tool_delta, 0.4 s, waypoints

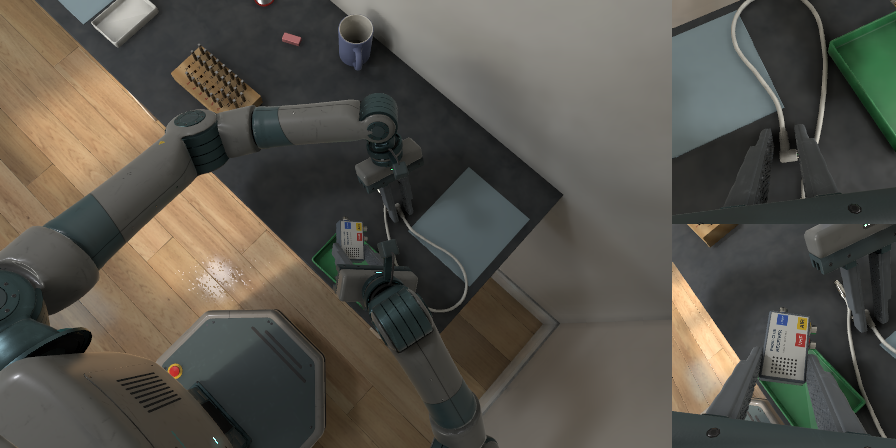R 27 884 150, -25 82 52, 96 29 0, 49. L 141 998 260, 26 85 -46, -88 1 -48, 26. Camera 1015, 0 97 23, 100 0 0

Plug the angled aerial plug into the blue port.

R500500500500500500489 L502500498500500499474
